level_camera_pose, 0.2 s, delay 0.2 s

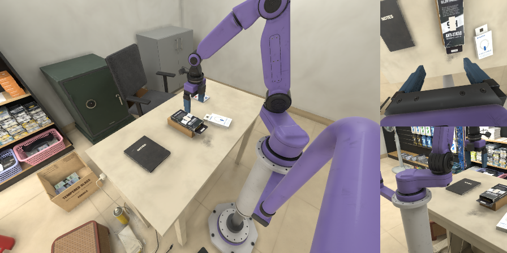R 21 426 610, -1 100 5, 62 -3 78, 94. Camera 682, 0 68 73, 100 0 0
R505606403499600505562497578094

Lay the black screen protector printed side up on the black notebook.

R504608405499600506571496570094
